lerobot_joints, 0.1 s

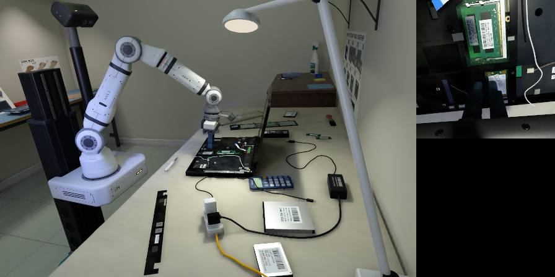R joints -28 27 104 3 56 18, 490 242 46, -14 -2 -99, 14 -99 0, 9. Torso joints 325. Base. Camera 962 -798 505, -39 85 -35, 92 39 -9
{"j1.pos": -28.2, "j2.pos": 27.5, "j3.pos": 103.6, "j4.pos": 3.1, "j5.pos": 56.4, "j6.pos": 18.2, "grip.pos": 8, "t1.pos": 324.6, "forward.pos": 0.0, "left.pos": 0.0, "turn_left.pos": 0.0}

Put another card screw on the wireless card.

{"j1.pos": -31.4, "j2.pos": 26.4, "j3.pos": 103.6, "j4.pos": 3.4, "j5.pos": 56.5, "j6.pos": 31.8, "grip.pos": 10, "t1.pos": 324.6, "forward.pos": 0.1, "left.pos": 0.0, "turn_left.pos": 0.0}
